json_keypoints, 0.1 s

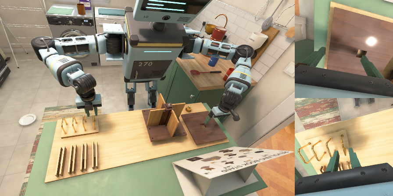R 367 -396 130, 0 0 -100, 0 100 0, 28. L 496 328 72, 0 0 -100, -1 -100 0, 104. Base. Camera 880 -309 749, -66 27 -70, 25 96 13
{"right": {"points": [367.8, -396.8, 249.5, 367.3, -420.4, 129.4, 367.3, -372.1, 129.6]}, "left": {"points": [496.3, 328.4, 191.9, 496.1, 266.4, 71.9, 496.8, 390.2, 71.8]}, "base": [0.0, 0.0, 0.000]}

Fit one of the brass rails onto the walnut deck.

{"right": {"points": [368.2, -396.3, 245.2, 367.9, -420.3, 125.2, 367.9, -372.0, 125.2]}, "left": {"points": [496.5, 328.7, 191.6, 496.2, 266.6, 71.7, 496.9, 390.5, 71.6]}}
